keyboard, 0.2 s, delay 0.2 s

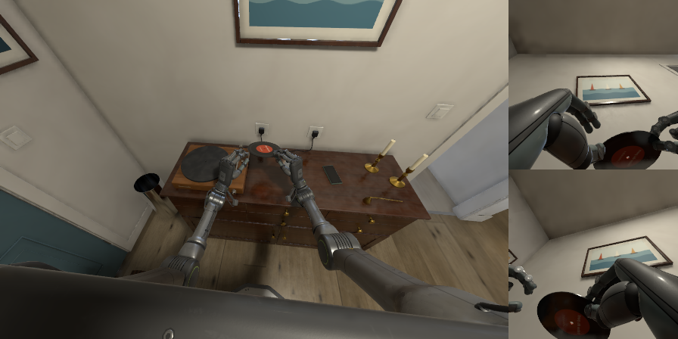R 111 589 595, -68 -8 72, 19 -98 7, 0, tips 18 49 147, 28 64 149, 8 63 149, -12 51 67, -26 49 61. L -43 580 570, 65 -1 76, 14 98 -10, 26, tips 18 -34 148, 28 -78 149, 7 -78 149, -12 -48 79, -26 -46 71. Camera 1611, 0 76 65, 100 0 0

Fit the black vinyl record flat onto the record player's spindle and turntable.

-
